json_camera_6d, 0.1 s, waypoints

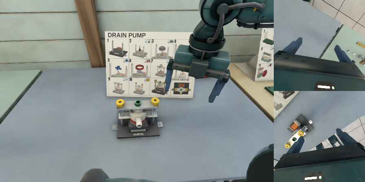R 147 2 378, 0 75 66, 92 26 -29, 110. L -436 67 302, 0 75 67, -96 18 -20, 110. Base. Head -16 42. Camera 1265, 0 -75 -67
{"right": {"position": [0.147, 0.002, 0.378], "rotation": [0.392, -0.610, 0.689, 0.920, 0.259, -0.294], "gripper": 0.110}, "left": {"position": [-0.436, 0.067, 0.302], "rotation": [0.271, 0.641, -0.718, -0.962, 0.181, -0.202], "gripper": 0.110}, "base": [0.000, 0.000, 0.000], "head": [-0.274, 0.729]}

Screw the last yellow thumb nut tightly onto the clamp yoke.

{"done": true}
